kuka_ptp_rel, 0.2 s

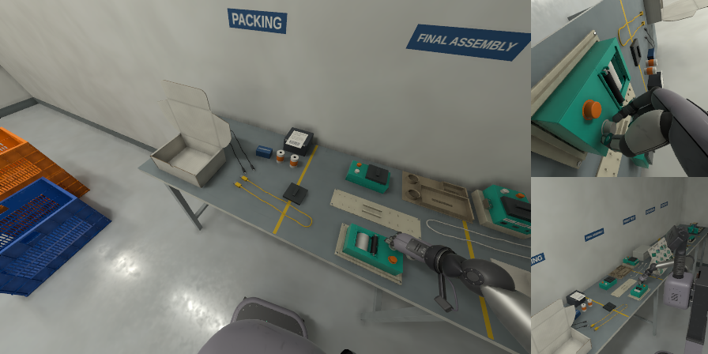R joints 102 101 60 120 -82 -34 -65, 418 -304 65, 40 -17 -90, 42 91 2, 10, tips 12 24 104, 13 56 105, 5 37 55, -8 35 49. Torso joints 753. Base. Camera 123 20 621, 61 19 -77, 30 -95 0

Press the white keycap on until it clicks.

PTP_REL {A1 0.52, A2 0.79, A3 0.92, A4 0.28, A5 0.51, A6 -1.51, A7 -0.26}
GRIP(11.9)
SET_thumb({thumb_x 0.0, thumb_y -1.5, thumb_z 0.0})
SET_middle({middle_x 0.0, middle_y -1.0, middle_z 4.1})
SET_ring({ring_x 0.0, ring_y -1.6, ring_z 3.6})
